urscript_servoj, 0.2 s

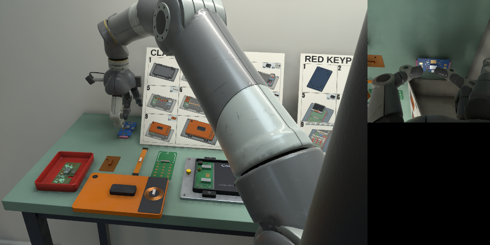R joints -3 54 8 53 -32 87 11, 777 83 45, 0 0 -100, 90 -44 0, 25, tips 0 -25 158, 30 125 157, 0 23 160, -30 123 159. Torso joints 666. Base. Camera -76 219 476, 82 -33 -46, -37 -93 2
servoj([-0.0539, 0.9397, 0.1334, 0.9325, -0.5559, 1.5175, 0.1833])
rq_move(214)
set_thumb([0.000, -0.025, 0.158])
set_index([0.030, 0.125, 0.157])
set_middle([0.000, 0.023, 0.160])
set_ring([-0.030, 0.123, 0.159])
set_torso([0.666])
set_base([0.000, 0.000, 0.0000])

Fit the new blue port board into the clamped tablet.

servoj([-0.0433, 0.9487, 0.1325, 0.9492, -0.5447, 1.4848, 0.1958])
rq_move(191)
set_thumb([0.000, -0.032, 0.158])
set_middle([0.000, 0.030, 0.160])
set_ring([-0.030, 0.125, 0.157])
set_base([0.000, 0.000, 0.0004])
